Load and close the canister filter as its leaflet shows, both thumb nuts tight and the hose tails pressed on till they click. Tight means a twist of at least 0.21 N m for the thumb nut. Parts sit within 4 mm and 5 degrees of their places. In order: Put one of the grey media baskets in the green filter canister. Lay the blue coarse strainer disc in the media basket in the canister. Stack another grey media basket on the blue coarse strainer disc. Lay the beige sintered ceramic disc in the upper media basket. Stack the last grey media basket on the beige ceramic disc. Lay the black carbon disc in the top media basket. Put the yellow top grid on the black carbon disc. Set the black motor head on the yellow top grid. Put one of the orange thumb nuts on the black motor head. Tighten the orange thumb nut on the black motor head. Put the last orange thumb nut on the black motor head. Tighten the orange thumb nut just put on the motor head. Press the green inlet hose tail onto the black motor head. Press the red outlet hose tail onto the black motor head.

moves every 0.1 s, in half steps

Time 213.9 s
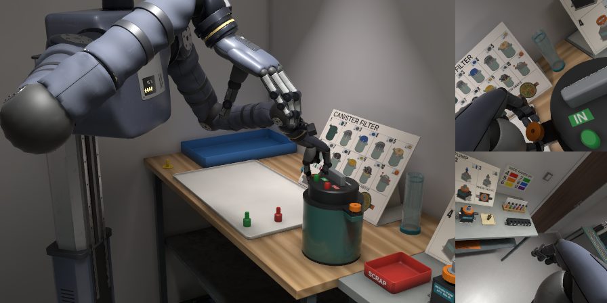C518 R512552466500600500595500470096t515488623i521606624m504606625r487607622l472604602e436542426 L560633612500600499416500446024t513474625i524435626m507434625r490460566l479461560e485602658

L500500500502464499500t502497499i500501499m500501499
L500500500503484500500t502490498i499503499m500503499r500500499l500500499
L502500499501498502500t503483496i499506498m499505498r500500497l500500497
L502498499500510500500t503480494i499509497m499507497l501500497
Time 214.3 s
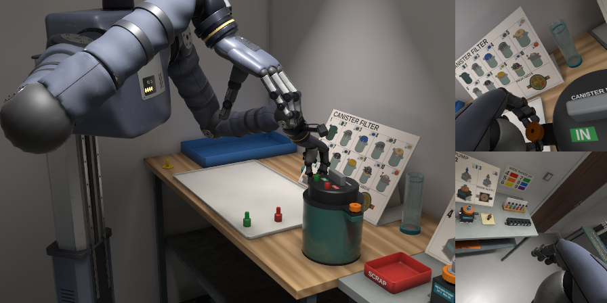C518 R512552467500600500595500470096t515488623i521606624m504606625r487607622l472604602e436542426 L560633612500600500426500433021t513472625i524436625m506436625r490460565l479461559e487605653

L501500502500522500500r500500497
L501500502500546500500i498510497m500508497r500500497l501499497
L501498502500572500500r500500497e486450582
L501498502500592500500m500507498r500500497l500500498
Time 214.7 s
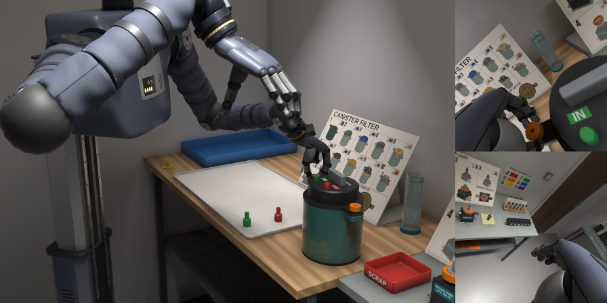C518 R512552466500600500595500470096t515488623i521606624m504606625r487607622l472604602e436542426 L560633612500600501408500461020t515472624i524436625m506437625r490460561l479460555e484599663

L501500502500602500500r500500497l500500498
L501500502498598501500
L500498500498586501500t500482494r500499498l500499498
L502498499499562498500
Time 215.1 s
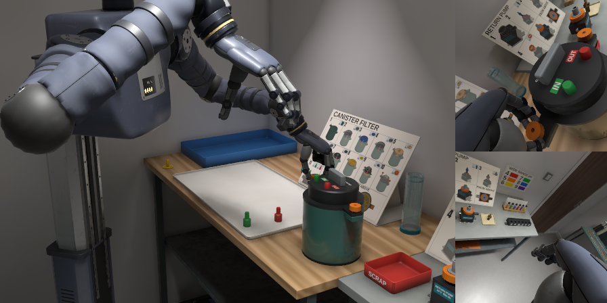C518 R512552467500600500595500470096t515488623i521606624m504606625r487607622l472604602e436543426 L560633612500600501405499530020t516471624i524436625m506437625r490460558l479460553e484580681

L503498500499540498500t499486496i499508498m500505498
L501498502497524500500t500495499i500502499m500501499
L500498500498512501500t501500500i500499500m500499500r500501501l500501501
Lt500502500i500498500m500498500
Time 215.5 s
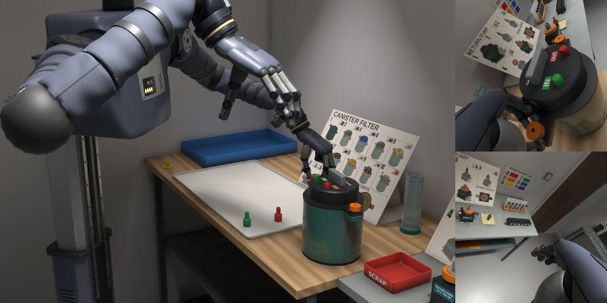C518 R512552467500600500595500470096t515488623i521606624m504606625r487607622l472604602e436543425 L560633612500600500413500549022t516473625i524435626m506437625r491459558l479459552e486574684

L500500500t500503500i500497500m500497500
Lt500503500i500496500m500495500
Lt499503500i500496500m500495500r500500502l500500503
Lt499502500
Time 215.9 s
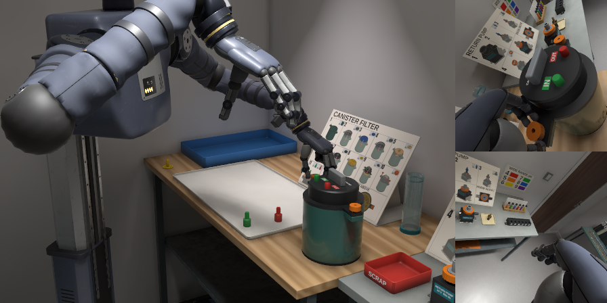C518 R512552467500600500595500470096t515488623i521606624m504606625r487607622l472604602e436543426 L560633612500600500413500549030t516476625i524431626m506432625r491460559l478460554e486574684

L500500500500498500500r499499504
L500500500500486500500m501499500r500500504l500500502
L499500498500468500500r500500504
L499500498500442500500l500500502
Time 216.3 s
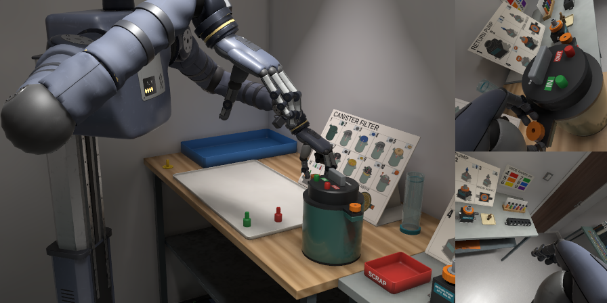C518 R512552467500600500595500470096t515488623i521606624m504606625r487607622l472604602e436543426 L560633612500600500408500539033t515477625i524429626m506430625r490460564l478460557e485577682

L500500500500418500500r500500502
L500500500502404499500l501500502
L500498500502400499500t500495500i500505500m500504500l501501502e509588409
L500500497502408499500t500489500i500506500m500510500
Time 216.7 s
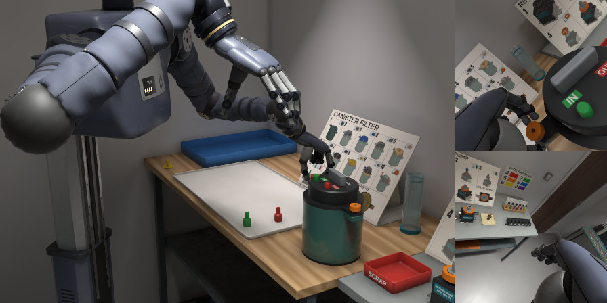C518 R512552467500600500595500470096t515488623i521606624m504606625r487607622l472604602e436542426 L560633613500600499404500473031t515476625i524431626m507431625r490460566l479461559e483596668

L502500499503422500500t500495500i500506500m500505500
L502500499501444502500t500500499i500506500m500505500
L502500499500464500500t502494498i500502499m499502499
L500500500t502487497i499504498m499505498r500499498l500499498
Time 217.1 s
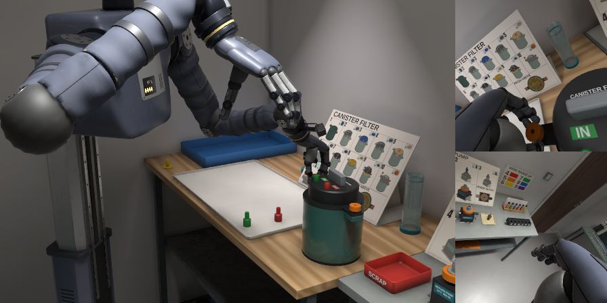C518 R512552466500600500595500470096t515488623i521606624m504606625r487607622l472604602e436542426 L560633612501600500425500434023t514474624i524437626m507436626r490460566l479461560e487605653

Lt503480495i499506498m499507497r500500497l501500497
L500500500501508502500t503480495m500508497l501500497
L501500502501522502500i499507498r500500497l501500497
L501500502500548500500t502482495r500500497e489468557
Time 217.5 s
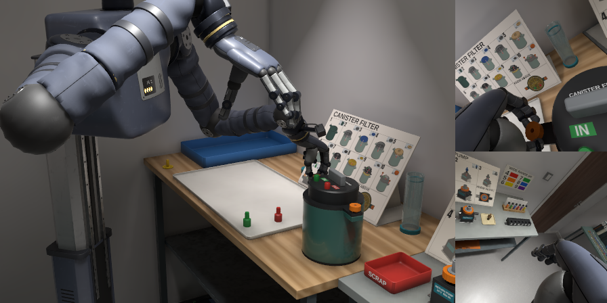C518 R512552466500600500595500470096t515488623i521606624m504606625r487607622l472604602e436542425 L560633612500600500421500439020t515471624i524436625m506437625r491460563l479461556e486604655

L501500502500572500500r500500497l500500498
L501500502500592500500r499500497l500500498
L501500502500602500500
L501500502497598500500r500499498l500499498
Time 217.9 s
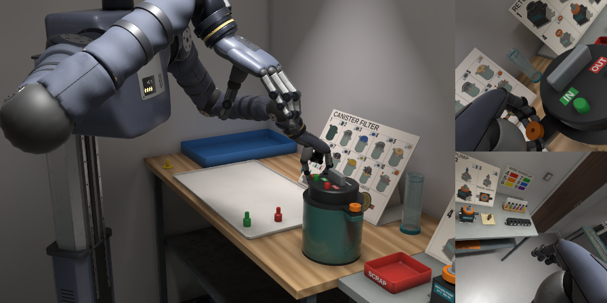C518 R512552467500600500595500470096t515488623i521606624m504606625r487607622l472604602e436542426 L560633612500600501400500498020t516471625i524436625m506437625r490460559l479461554e483590674

L501500502497586500500
L500498500499564498500
L502500499500542500500t499487496i499506498m500506497r500499499
L502500499498522501500t500496499i499502499m500502499r499500500
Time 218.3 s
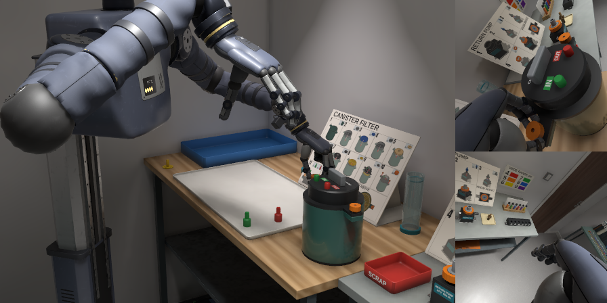C518 R512552467500600500595500470096t515488623i521606624m504606625r487607622l472604602e436542426 L560633612500600501411500546020t516471625i524436625m506437625r491459558l479460552e485575683

L500498500497510500500t500501500i500499500m500499500r500501501
Lt500502500i500498500m500498500
L500500500t500503500i500497500m500497500
Lt500503500i500496500m500496500
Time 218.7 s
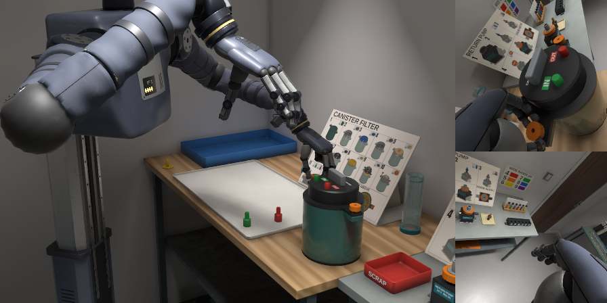C518 R512552467500600500595500470096t515488623i521606624m504606625r487607622l472604602e436542425 L560633612500600500413500550025t516474625i524434625m506435625r491460558l479460552e486573684

Lt499503500i500496500m500495500r500500503l500502502
Lr500500504l500501505
L500500500500498500500r500501503
L500500500500488500500r500500502l500500503
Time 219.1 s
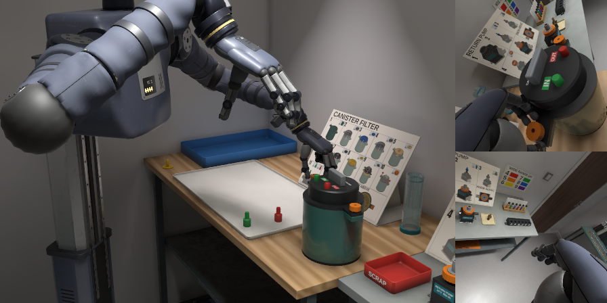C518 R512552467500600500595500470096t515488623i521606624m504606625r487607622l472604602e436542425 L560633612500600500413501549032t516477625i524430625m506430625r491461562l479461556e486574684

L498500501500472500500r500500502l500500502
L497500500501450502500
L499500498501432502500r500500502l500500502e491568459
L502500499502420499500
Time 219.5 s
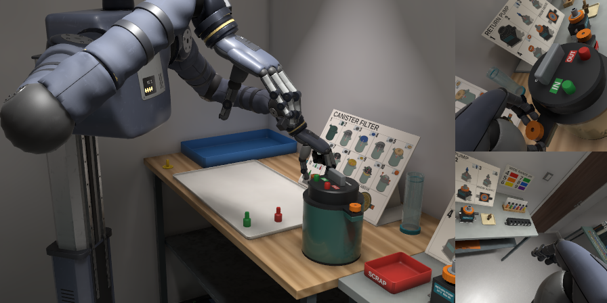C518 R512552467500600500595500470096t515488623i521606624m504606625r487607622l472604602e436542426 L560633612500600500401500517033t516477625i524430625m506430625r491461564l478461559e483583679

L502500499502414499500
L502498499502412499500r499499501
L502498499500414500500t499495499i500504500m500504500
L499500498500422500500t499494499i500510500m500510500
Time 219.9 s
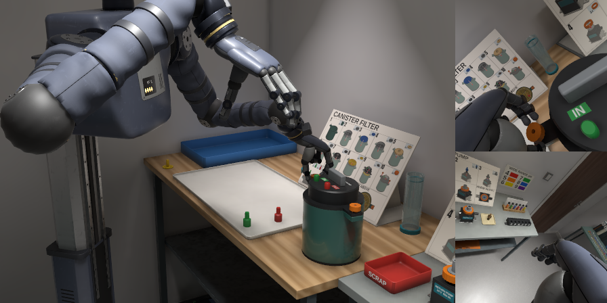C518 R512552467500600500595500470096t515488623i521606624m504606625r487607622l472604602e436542426 L560633612500600499411500454031t515476625i524431625m506431625r490460566l478461560e485600661

L499500498503434500500t500495500i500507500m500505500e524536427
L500500500503454500500t500501500i499505500m500505500
L500500500501472502500t502497499i499501499m500502499
L500500500501486502500t502489498i499504499m500504498r500500498l501500498
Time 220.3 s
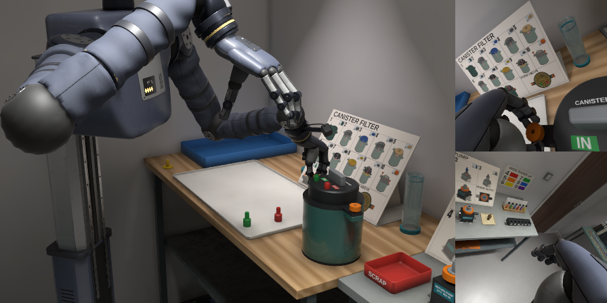C518 R512552467500600500595500470096t515488623i521606624m504606625r487607622l472604602e436542426 L560633612500600500434500425023t514475624i524436626m506436626r490460566l478461560e488606650

L500500500500496500500t503482496i499506498m500506497r500500497
L500500500500506500500i499507498m499507497l501499497
L500500500500518500500t503483495i499509497m499509497r500500497
L501500502500540500500r500500497l501500498
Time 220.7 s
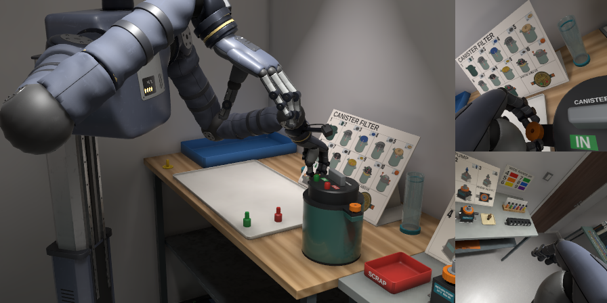C518 R512552466500600500595500470096t515488623i521606624m504606625r487607622l472604602e436542426 L560633612500600500431500428020t515472624i524437625m506437625r490460562l479460557e488606651

L501500502500560500500r500500497l500500498
L500500500500576500500t501483495r500500497l500500498e481448586
L500500500500586500500
L500500500498590501500t500483495m500507497r500499497l500499498
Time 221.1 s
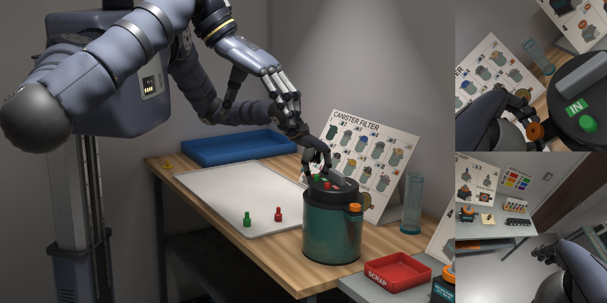C518 R512552467500600500595500470096t515488623i521606624m504606625r487607622l472604602e436542426 L560633612500600501403500474020t516472624i525437625m506438625r490460559l479460554e484595667

L500500500498588501500
L500500500499580498500
L500500500499570498500t499483495r500499499l500499498
L500500500498552501500
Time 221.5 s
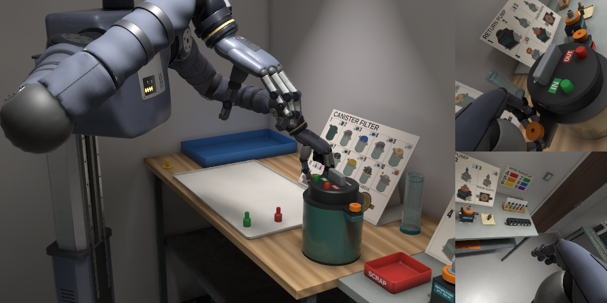C518 R512552467500600500595500470096t515488623i521606624m504606625r487607622l472604602e436542425 L560633612501600501406500533020t516472624i525437625m506438625r490459557l478459552e484579681

L500500500498532501500t499487497i498507499m500506498
L501500502500518500500t500496499i499502499m500502499l500500501
L498500501500508500500t501501500i500499500m500499500r500501501
L498500501t500502500i501498500m500498500
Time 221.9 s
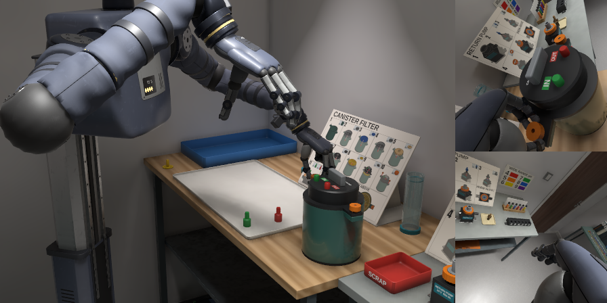C518 R512552466500600500595500470096t515488623i521606624m504606625r487607622l472604602e436542425 L560633612500600501413500549022t516473624i524436625m506437625r490459557l478458552e486574684

Lt500503500i500497500m500497500l500501501
Lt500504500i500496500m500496500
Lt500503500i500496500m500494500r500500503l501502503
Lt499501500i500497500l501501504
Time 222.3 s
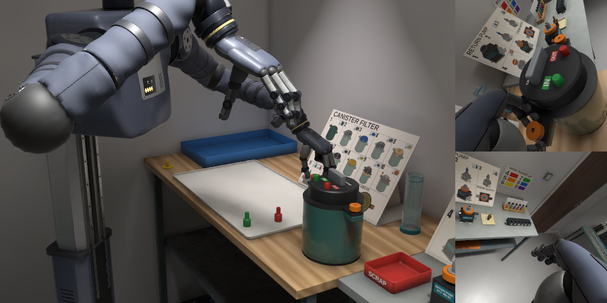C518 R512552467500600500595500470096t515488623i521606624m504606625r487607622l472604602e436542425 L560633612500600500413500549030t516477624i525431625m506432625r490460558l478460553e486574684

L500500500500498500500i499498500m501498500
L500500500500488500500r500499504l500500503
L500500500500474500500r500500504
L500500500500452500500r500499503
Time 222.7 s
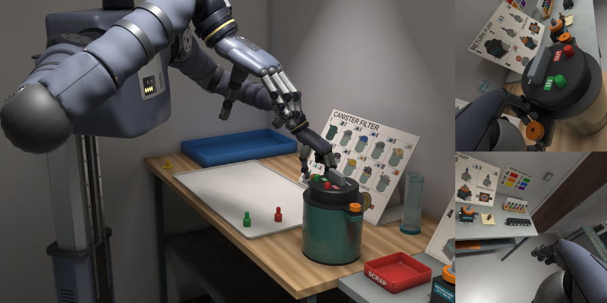C518 R512552467500600500595500470096t515488623i521606624m504606625r487607622l472604602e436542425 L560633612500600500408500540032t515477624i524429625m507430625r490459563l478461558e485576683

L500500500500430500500r500500502l501500501
L499498498500420500500l501500501
L502498499502416499500
L502500499502414499500r500501501l500500501e514576418
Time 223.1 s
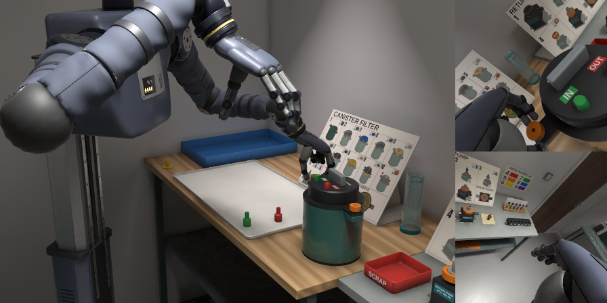C518 R512552467500600500595500470096t515488623i521606624m504606625r487607622l472604602e436542426 L560633612500600500401500485032t515477624i524429625m507430625r490459565l479461559e483593671

L502500499502414499500t500496500i500504500m500504500
L502500499500422500500t500490500i500510500m500505500
L499500498501434502500t500495500i500505500m500505500
L500500500503452500500t500501500i500506500m500505500
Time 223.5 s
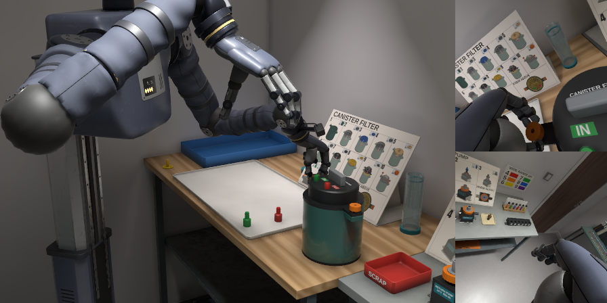C518 R512552466500600500595500470096t515488623i521606624m504606625r487607622l472604602e436542426 L560633612500600499426500433023t514473625i524435626m507434625r490460566l479461559e487605653

L502500499503470500500i500501500m500505500
L500500500500486500500t502492498i499504499m500502499
L500500500500498500500t502484496i499506498m499504498r500500497l500500498
L500500500500508500500t503479494i499508497m499506496l501500497
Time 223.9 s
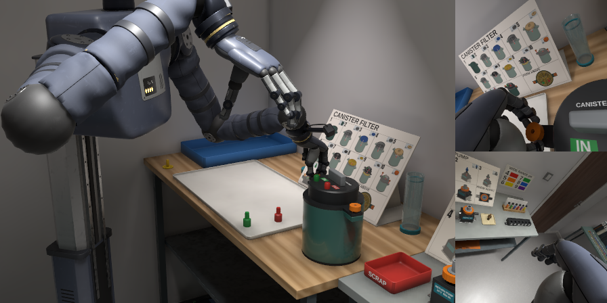C518 R512552467500600500595500470096t515488623i521606624m504606625r487607622l472604602e436543426 L560633612500600500435500424022t514473624i524437626m506436625r490460565l479461559e488607648

L500498500500518500500i499508497r500500497
L501498502500540500500t502487497i499506498m500504498r500500497l501499498e492476547
L501500502500560500500t501488497r500500497l500500498
L501500502500576500500t501486496i499507498r500500497l500500498
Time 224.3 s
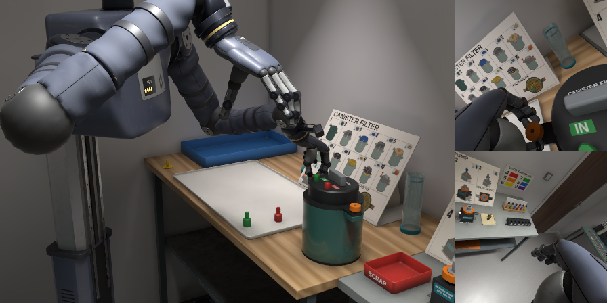C518 R512552466500600500595500470096t515488623i521606624m504606625r487607622l472604602e436542425 L560633612500600500417500445021t515472624i524436625m506436625r491460561l479460556e486602658

L501498502500586500500t501484496i499508498m500505498r500500497l500500498
L501498502500590500500t501483495m500506498l500499498e489418595
L501500502498590501500t501482495i498509497r500499498l500499498
L501500502498582501500l500499498
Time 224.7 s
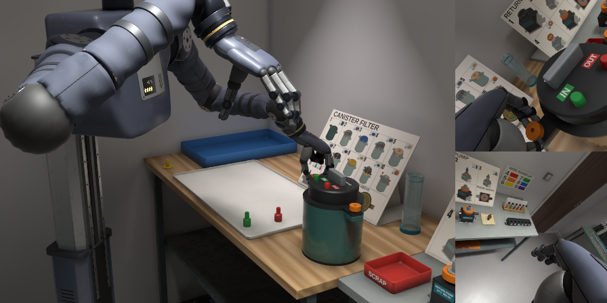C518 R512552467500600500595500470096t515488623i521606624m504606625r487607622l472604602e436542426 L560633612500600501400500507021t514472624i524436626m506436625r491460558l479459553e484586676

L501498502499570498500r499499498
L500498500499552498500
L500498500497534500500t500487496i499508498m500505498
L501498502498520501500t500496499i500503499m500502499r500500501
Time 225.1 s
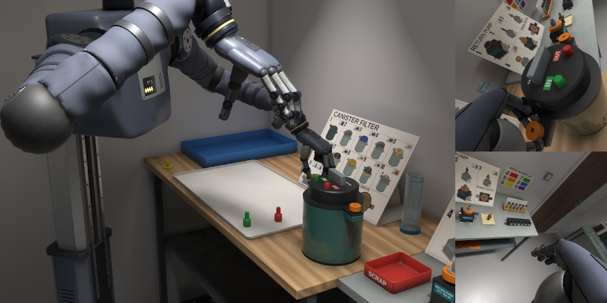C518 R512552467500600500595500470096t515488623i521606624m504606625r487607622l472604602e436542426 L560633612500600500411500545021t514472624i524436625m506436625r490459557l478459552e485574684

Lt500501500i500499500m500499500r501500501
L500500500500502500500t500502500i500498500m500498500
Lt500503500i500497500m500497500
Lt500504500i500496500m500496500
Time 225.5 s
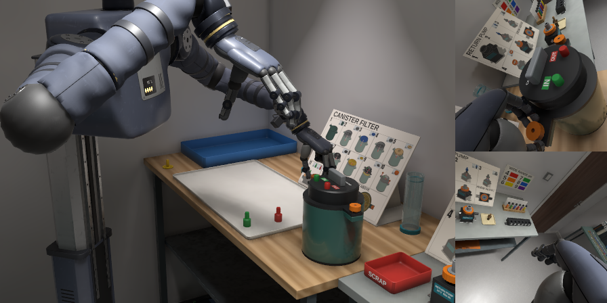C518 R512552467500600500595500470096t515488623i521606624m504606625r487607622l472604602e436542425 L560633612500600500413500549027t515475624i524433626m506433625r491459557l478459552e486573684

Lt500503500i500496500l500500501
L500500500500498500500t500501500m500497500r499500503
L500500500500488500500r499501504l500502505
L499500498500474500500l500501504
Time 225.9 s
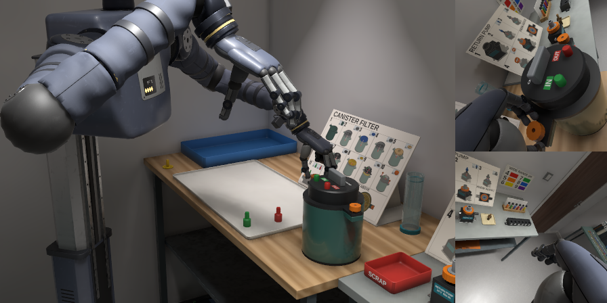C518 R512552467500600500595500470096t515488623i521606624m504606625r487607622l472604602e436542426 L560633612500600500410500543032t515477624i524430626m506430625r490460561l478460555e486574684

L499500498500452500500r500500502l500501502
L500500500500430500500r500500502l500500502
L500500500500418500500r500500502
L500498500502414499500r500500502
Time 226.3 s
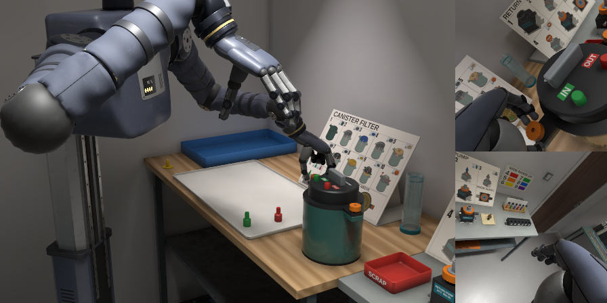C518 R512552467500600500595500470096t515488623i521606624m504606625r487607622l472604602e436542426 L560633613500600499400500492032t515477624i524429626m506430625r490460563l478460557e483588675

L502498499502414499500r500500502l501500502
L500500497500416500500t500496500i500505500m500503500r500500503l501501502
L499500498501424502500t500490500i500506500m500510500r500500502e524550417
L499500498501434502500t500495500i500506500
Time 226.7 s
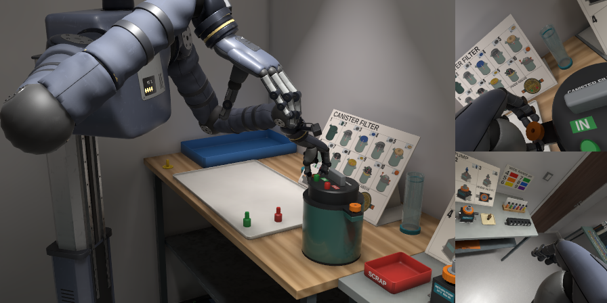C518 R512552466500600500595500470096t515488623i521606624m504606625r487607622l472604602e436542425 L560633612500600499422500438023t514473625i524434626m506436625r490460566l479461559e486603657

L502500499503452500500t501501500i500506500m500505500
L503500500503470500500t502495499i499502499m500500499
L500500500500486500500t502487497i499504499m500503498r500500498l500499498
L500500500500498500500t502482495i499505498m500505497r500500497l501500497
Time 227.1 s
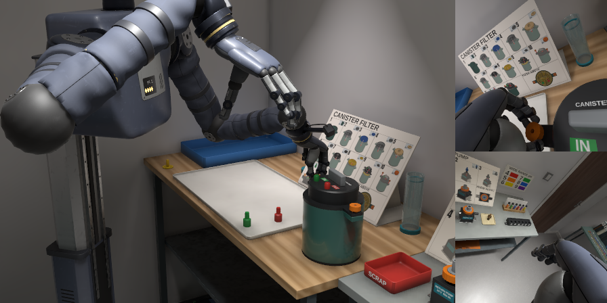C518 R512552466500600500595500470096t515488623i521606624m504606625r487607622l472604602e436542426 L560633612500600500435500424021t514472624i524436625m506436625r490460565l479461558e488606649

L500500500500508500500t502487496i499504498m500505498r500500497l501500497
L501500502500518500500t502488497r500500497l501500497
L501500502500538500500i499505499r500500497
L501498502500560500500t501487497r500500497l500500498e486464570
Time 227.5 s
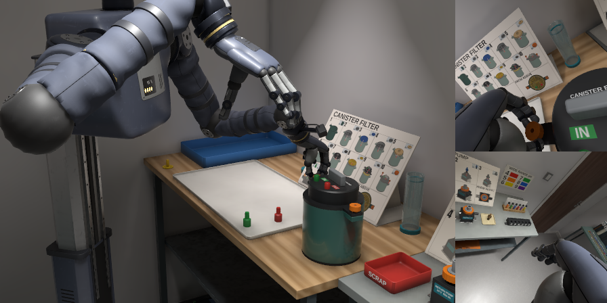C518 R512552466500600500595500470096t515488623i521606624m504606625r487607622l472604602e436542425 L560633612500600500421500439020t515472624i524436625m506436625r490460561l479461555e487605653

L501498502500576500500t501485496i499506499m500506498r500500497l500500498
L501500502500586500500t501483495i499507498m500507497l500499498
L501500502500592500500r500499498l500499498
L501500502500590500500r500499498
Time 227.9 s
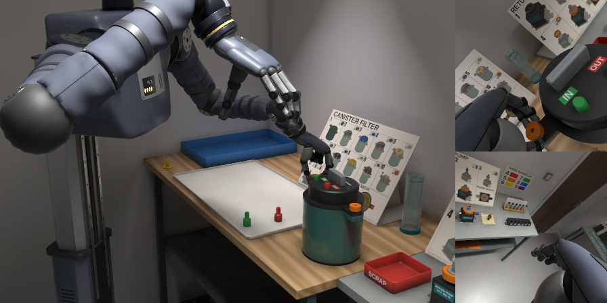C518 R512552467500600500595500470096t515488623i521606624m504606625r487607622l472604602e436542425 L560633612500600501400500499020t515471624i524436625m506437625r490460558l479460552e483591672

L501500502498582501500l500499499
L501498502497572500500
L501498502497552500500r499499499l500499499
L500498500499534498500t500487496i499506498m500505498
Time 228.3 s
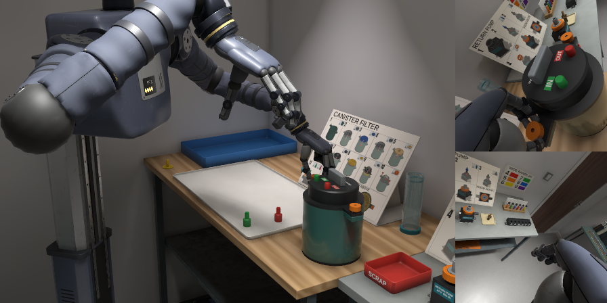C518 R512552467500600500595500470096t515488623i521606624m504606625r487607622l472604602e436542425 L560633612500600500410500543020t516471624i524436625m506437625r490459557l478459551e485576683

L500498500500518500500t500496499i500502499m500502499r501500500
L500498500500508500500t500501500i500499500m500499500r501501501l500501501
Lt500502500i500498500m500498500
L500500500t499503500i500497500m500497500
